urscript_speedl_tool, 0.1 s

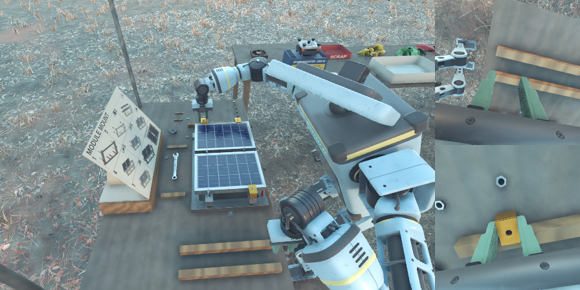R -86 813 1084, 0 100 0, 100 0 7, 29. L 181 655 275, -1 100 0, -100 -1 -9, 34. Base. Camera 1643, 0 69 73, 100 0 0

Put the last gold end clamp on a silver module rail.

speedl(in_tool([-0.001, 0.010, -0.140, 0.00, 0.00, 0.00]), a=5) # right
rq_move(255) # right
speedl(in_tool([0.000, 0.000, 0.000, 0.00, 0.00, 0.00]), a=5) # left
rq_move(176) # left
set_base([0.000, 0.000, 0.00])
